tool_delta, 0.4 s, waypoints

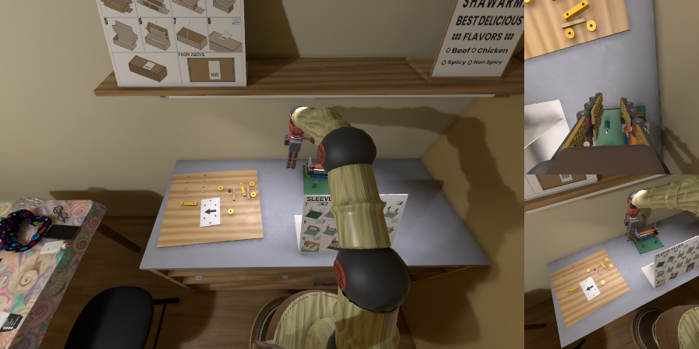R 150 750 664, 0 100 1, 12 -1 99, 36. Base. Camera 932, 0 79 61, 100 0 0

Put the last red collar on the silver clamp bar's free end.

R648449494500500504500 B500500500
